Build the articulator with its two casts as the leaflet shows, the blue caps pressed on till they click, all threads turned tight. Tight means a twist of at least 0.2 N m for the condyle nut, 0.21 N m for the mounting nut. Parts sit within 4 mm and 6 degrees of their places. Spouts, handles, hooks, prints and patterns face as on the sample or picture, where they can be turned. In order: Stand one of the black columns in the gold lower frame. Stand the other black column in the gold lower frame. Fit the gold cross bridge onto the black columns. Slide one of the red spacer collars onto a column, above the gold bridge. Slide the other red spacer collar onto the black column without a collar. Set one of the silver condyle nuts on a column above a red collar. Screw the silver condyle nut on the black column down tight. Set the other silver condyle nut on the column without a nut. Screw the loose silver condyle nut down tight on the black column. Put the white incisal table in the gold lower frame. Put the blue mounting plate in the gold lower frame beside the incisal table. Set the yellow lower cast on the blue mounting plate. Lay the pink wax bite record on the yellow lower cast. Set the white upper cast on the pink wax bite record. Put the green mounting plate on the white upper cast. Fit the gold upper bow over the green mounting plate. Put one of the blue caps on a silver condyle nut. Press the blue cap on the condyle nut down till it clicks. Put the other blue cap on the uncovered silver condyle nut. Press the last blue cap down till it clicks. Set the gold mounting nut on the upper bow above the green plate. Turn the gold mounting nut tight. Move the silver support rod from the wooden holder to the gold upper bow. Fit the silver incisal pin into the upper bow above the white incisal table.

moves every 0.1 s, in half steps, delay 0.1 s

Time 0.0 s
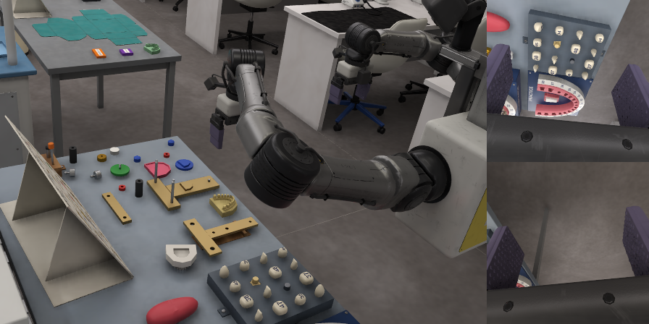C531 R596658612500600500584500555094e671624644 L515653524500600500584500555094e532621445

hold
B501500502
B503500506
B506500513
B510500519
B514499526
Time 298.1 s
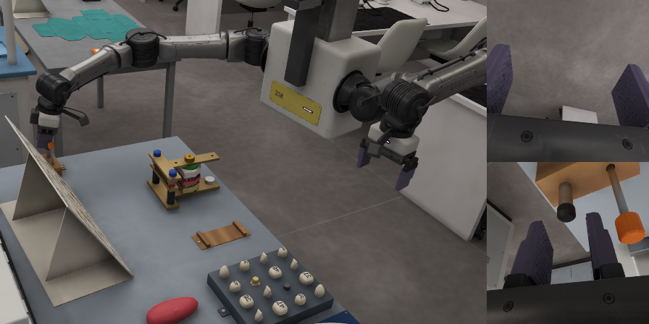C531 R379718600480598494531500405034e439658665 L597653503500600500432500574094e663591548

R506526502
R500516500
hold
hold
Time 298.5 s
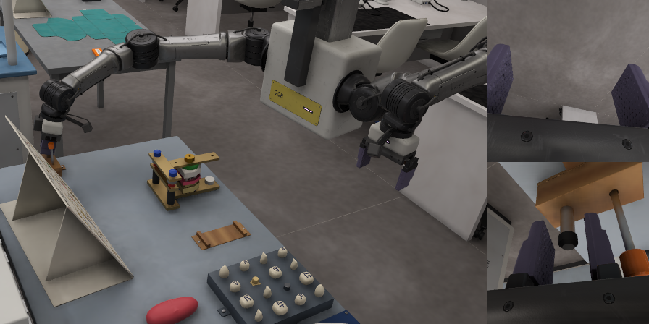C531 R380722601480598494531500405031e439659666 L597653503500600500432500574094e663590548

R500498500500500500469
hold
R500500500
hold
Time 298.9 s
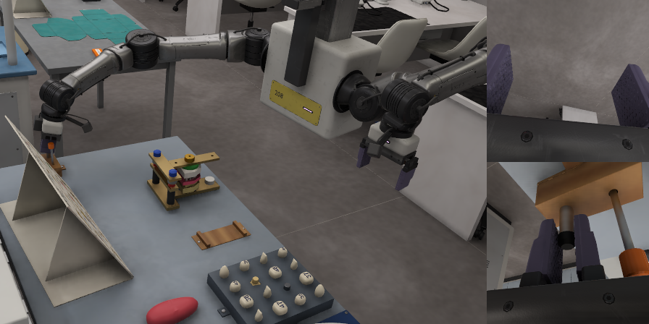C531 R380722601480598494531500405015e439659666 L597653503500600500432500574094e663590548

hold
hold
R500476500
R504450500500502500500
R520426496500508500500
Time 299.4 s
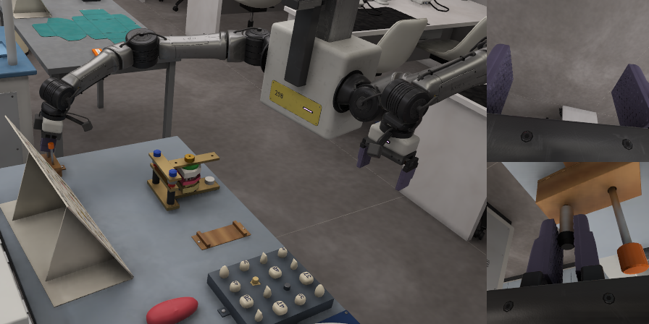C531 R381719601480598494531500405014e439658667 L597653503500600500432500574094e663590548

R542420491500514500500
R568428486500516500500
R586442484500516498500
R598456484500516498500
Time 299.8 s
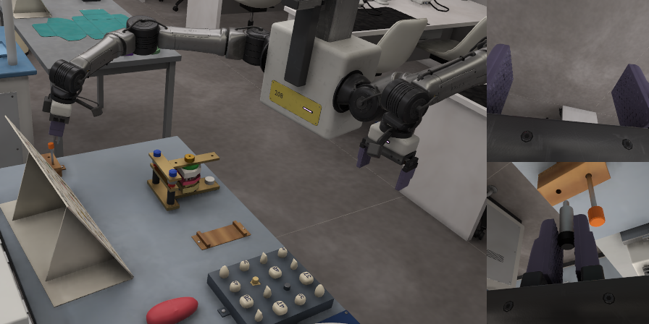C531 R391704599479598496521500402014e438650672 L597653503500600500432500574094e663590548

R604464481500518500500
R606472479500518500500
R606478479500518498500
R606482479500516498500e502482488
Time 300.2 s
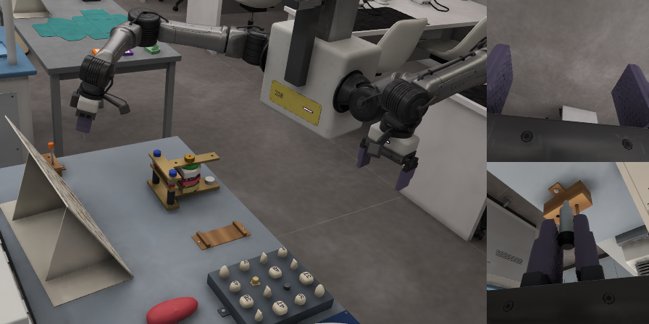C531 R414696594479598498508500400014e438644676 L597653503500600500432500574094e663590548

R608486479500516498500e504480480
R609490477500516498500e505480472
R610494479502518498500e505490468
R610492479502518498500e507488460
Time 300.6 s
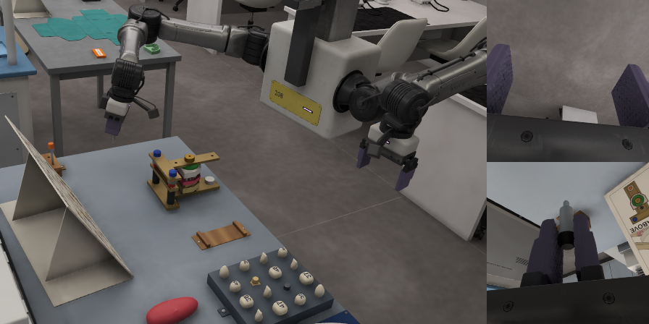C531 R434694591479598500497500400014e438641673 L597653503500600500432500574094e663591548

R609498477500516498500
R610500479500516500500
R608502479500516500500
R606504479500516498500
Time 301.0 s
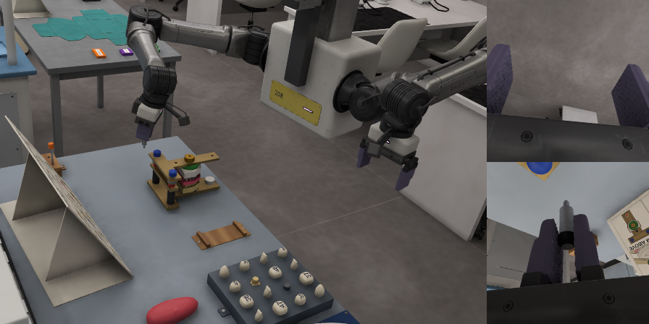C531 R459693586479598503484500401014e440639661 L597653503500600500432500574094e663590548

R602508482500516498500
R582512486500514498500
R556516489500510500500
R526510495
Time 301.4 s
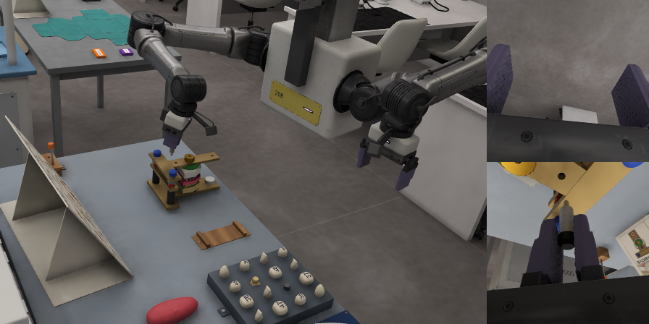C531 R475695583480598505475500403014e443639652 L597653503500600500432500574094e663590548

R508504498
hold
hold
R500510500500500498500
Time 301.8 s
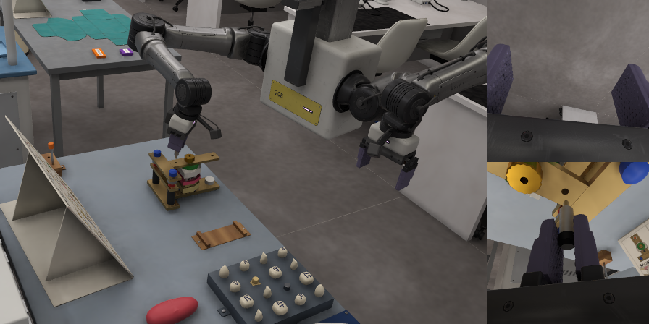C531 R477696583480598505474500403014e444640649 L597653503500600500432500574094e663590548

R500522500
R500526500
R500522500
R500520500
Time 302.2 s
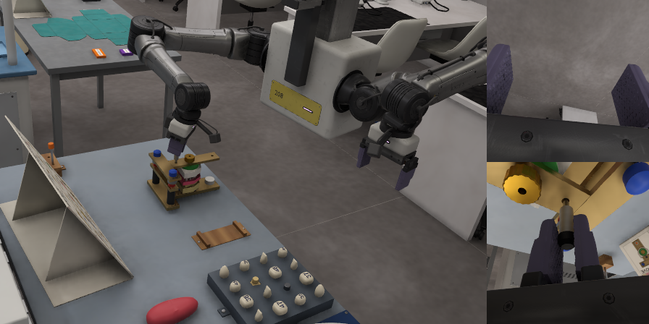C531 R477701583481598505474500403014e444643649 L597653503500600500432500574094e663590548

R500518500
hold
hold
hold
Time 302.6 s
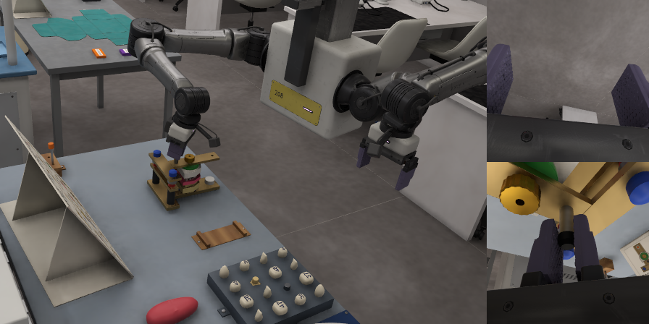C531 R477703583481598505474500403014e444644649 L597653503500600500432500574094e663590548

R500502502500500498512
hold
R500502500500500500500
R500502500
hold
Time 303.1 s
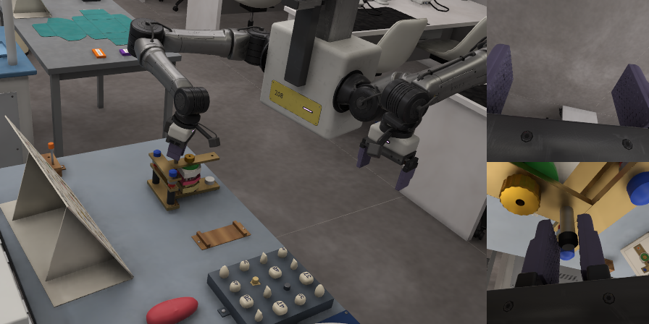C531 R477703583481598505474500403025e444644649 L597653503500600500432500574094e663590548

hold
R500486500500500500508
R500464500e502474502
R486454500500496500500e498470512
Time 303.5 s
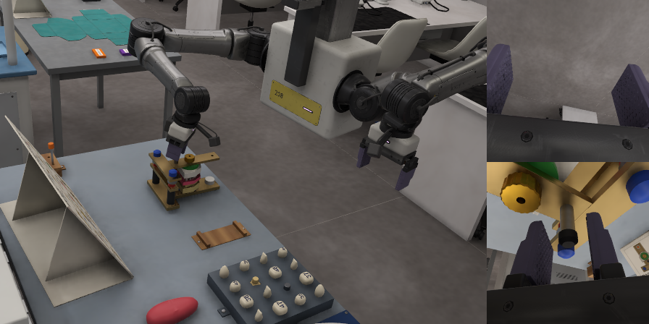C531 R477702583481598505474500403034e444644649 L597653503500600500432500574094e663590548

R464460503500490500500e493472528
R434474506500482500500e487486542
R410486508500476500500
R394496509500472498500
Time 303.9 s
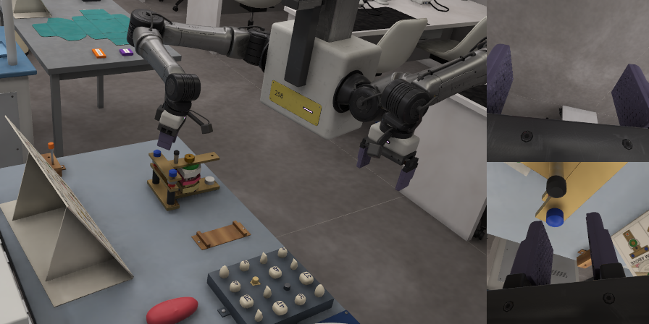C531 R468694584481598504483500401034e442639654 L597653503500600500432500574094e663591548

R388504509500470498500
R388508511500470500500
R390510511500472500500
R388512509498472500500
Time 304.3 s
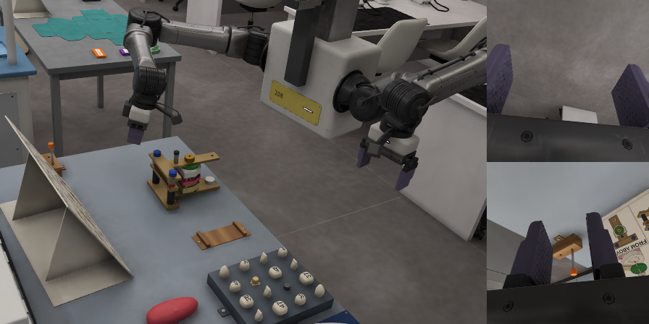C531 R445695586482598500503501400034e439641665 L597653503500600500432500574094e663590548

R388512509498470500500
R390514509500470500500
R390514509500472500500
R392516509500472500500
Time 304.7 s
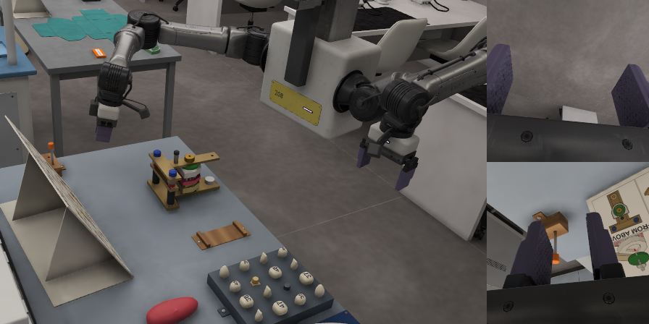C531 R419698588483598496526500403034e438645670 L597653503500600500432500574094e663590548

R392516509500470500500
R392518509500470502500
R394516509500472502500
R406516506500476500500
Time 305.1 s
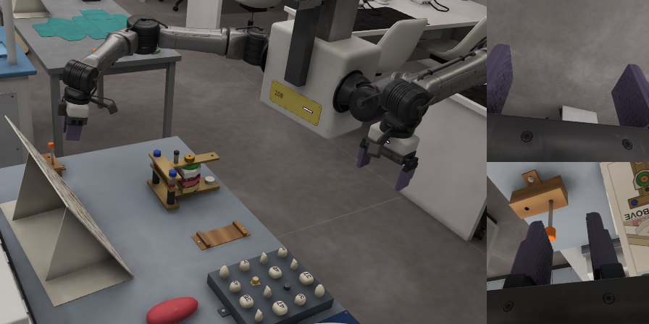C531 R399701590484599493543500410034e438648669 L597653503500600500432500574094e663590548

R428512504500480500500
R456508501500486500500
R482504500
hold
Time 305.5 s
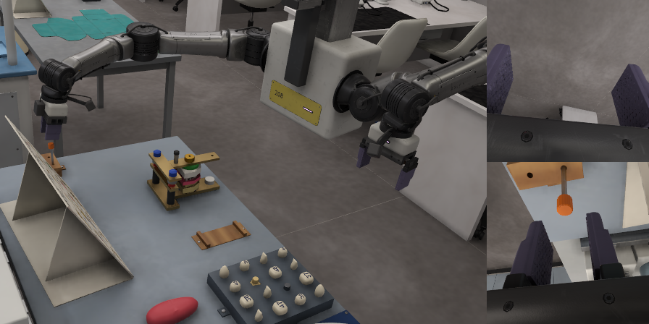C531 R386703591486599491554500416034e439651662 L597653503500600500432500574094e663590548

R502500498
hold
R502512500
R504536502
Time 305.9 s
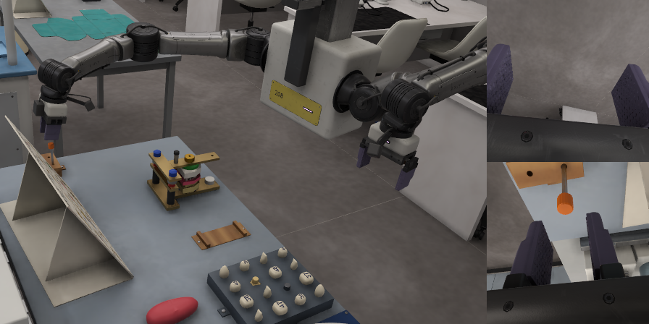C531 R386703591486599491554500416034e439651662 L597653503500600500432500574094e663590548

R504550504
R502546502
R500530500498500502500
R500514500
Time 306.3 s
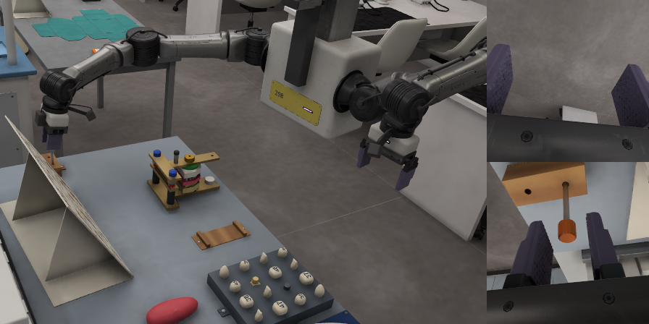C531 R387712591486599491554500416034e439655662 L597653503500600500432500574094e663590548

hold
hold
R500500500500500500466
hold
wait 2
